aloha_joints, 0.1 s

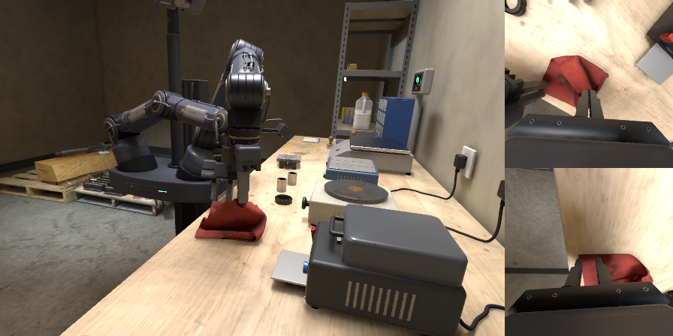R joints -70 90 -20 25 -5 74 59, 389 389 16, 34 5 -94, -14 99 0, 25. L joints 30 28 6 70 -22 75 -79, 482 482 93, 0 0 -100, 86 52 0, 3. Torso joints 496. Camera 1036 672 321, -92 -28 -27, -30 95 3
[0.516, 0.487, 0.107, 1.224, -0.384, 1.301, -1.373, 0.03, -1.228, 1.573, -0.351, 0.428, -0.085, 1.287, 1.027, 0.23, 0.496]

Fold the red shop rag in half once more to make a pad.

[0.516, 0.487, 0.107, 1.222, -0.384, 1.302, -1.373, 0.05, -1.227, 1.574, -0.351, 0.431, -0.085, 1.284, 1.027, 0.14, 0.496]
